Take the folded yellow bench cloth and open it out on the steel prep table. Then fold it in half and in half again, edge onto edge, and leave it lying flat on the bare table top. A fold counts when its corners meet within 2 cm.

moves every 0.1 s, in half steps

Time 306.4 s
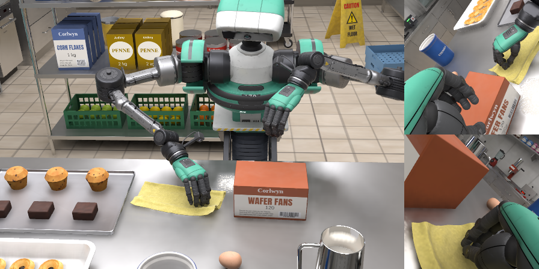C529 R494715539523591465550458424000t515544624i521553626m504549625r487547621l472549609e417663635 L548671561490599491572514568026t515474624i521433625m504432625r487432622l473430609e646658606

R501500498t500489501i500511501m499512501r500516501l498514501
R503498497t500483501i500510500m500516501r499517500l500517500
R503498497t500481501i500512500m500514500r501511499
R503500495t500483501r501508499
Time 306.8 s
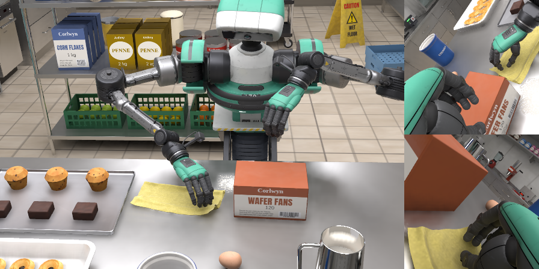C529 R495715538524590464550457425017t515533623i521564626m504565625r487564621l472566609e417664635 L548671562490599491572514568026t515474624i521433625m504432625r487432622l473430609e646658606

R503502495502500501500t500485501i500505500r501505500l501505500
R503502495505500503500t500486501
R501504496507500504500t501487501
R501504494508500506500
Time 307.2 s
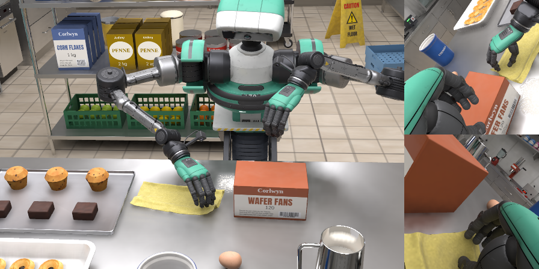C529 R496714537522592467551461424027t515525623i521567626m504567625r488568622l473570609e418662633 L548671562490599491572514568026t515474624i521433625m504432625r487432622l473430609e646658606

R503504495508500506500t500493501i500498499r500498500l500499500
R503504495508500506500t500503501i500496499m500499500r500494500l500494500
Rt500509500i500494499m500498500
R500504498502500501500t501511499i500495499m500497499
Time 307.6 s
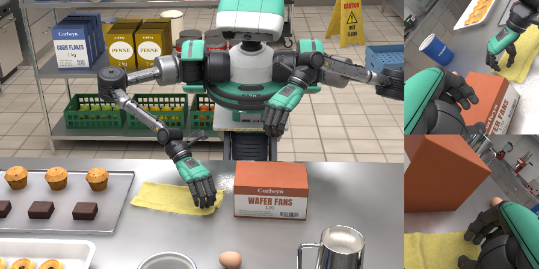C529 R496714536519594471552466422020t515529623i521563625m504566625r488563622l473565610e419660630 L548671562490599491572514568026t515474624i521433625m504432625r487432622l473430609e646658606

Rt501509498i500496499r500497500l500498500
Rt500503500m500498500r500497500l500497500
Rt499499500
Rt499496501i500501501r500498500
Rm500499500r500498500l500498500
Rt500497501
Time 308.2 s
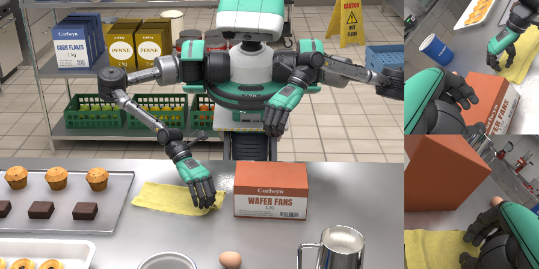C529 R496714536519594471552466422016t515531623i521561625m504563625r488558622l473560610e419660630 L548671561490599491572514568026t515474624i521433625m504432625r487432622l473430609e646658606

hold
R500500500502500500500t500498501i500501500m500501500
R500502498507502502500t500493501i500506501m500506501r500508501l499507501
R499504496510502508500t500486501i500515501m500514501r500514501l499513501
R502504493513500509500t500482501i500518501m500517501r500518500l500517500
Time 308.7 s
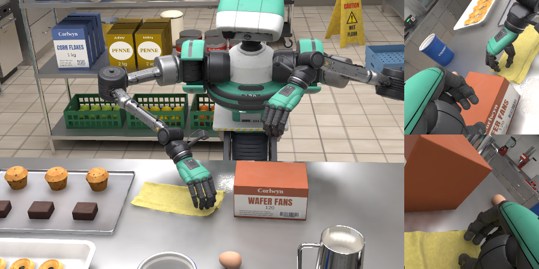C529 R496714536517595475552470420024t515529624i521567626m504569626r488565622l472566610e420659629 L548671562490599491572514568026t515474624i521433625m504432625r487432622l473430609e646658606

R504506493515500511500t500481501i500514500m500513500l500513500
R504508493517500510500t500483500r500511499l501512499
R502510493517500510500t500484500
R502510493515500511500t500486500
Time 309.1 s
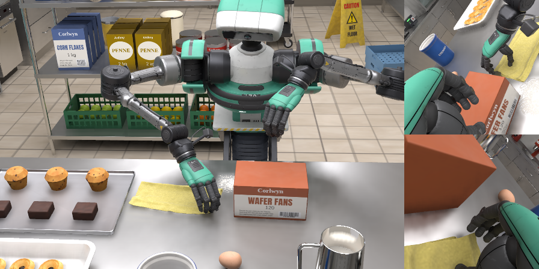C529 R497714535510599486554483418052t515514624i521581626m504582626r488580622l472582610e424657623 L548671562490599491572514568026t515474624i521433625m504432625r487432622l473430609e646658606

R502510493513500509500r500502500
R502510493510500508500
R502508493508500506500t500496500
R502508493508500506500t500498500
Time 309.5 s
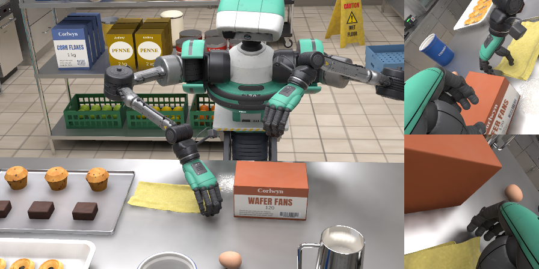C529 R498715533504600495555493417061t515506624i521581626m504582626r488582622l473583610e428655618 L548671562490599491572514568026t515474624i521433625m504432625r487432622l473430609e646658606

R502508493507500504500t500501501
R503506495505500505500t500503501e513492486
R501506498505500503500t500505501e512490489
R500504498502500501500t500506500e503496497
